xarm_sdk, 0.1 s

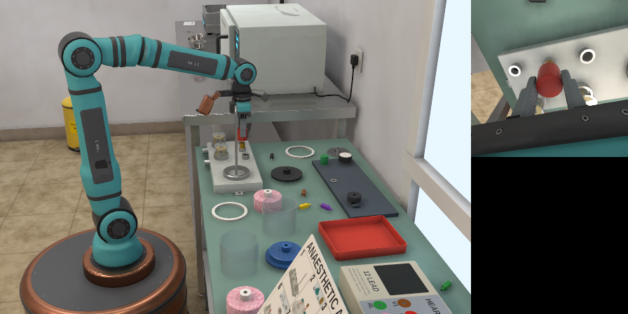R 489 240 112, 0 0 -100, 25 -97 0, 35. Base. Camera 685 -1605 849, -11 90 -41, 99 11 -1
arm.set_servo_cartesian([489.3, 240.3, 111.6, 179.9, 0.1, 14.5])
arm.set_gripper_position(270)
base.move(0.0, 0.0, 0.0)

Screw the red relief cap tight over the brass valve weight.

arm.set_servo_cartesian([487.7, 240.4, 102.3, 180.0, 0.2, 14.4])
arm.set_gripper_position(245)
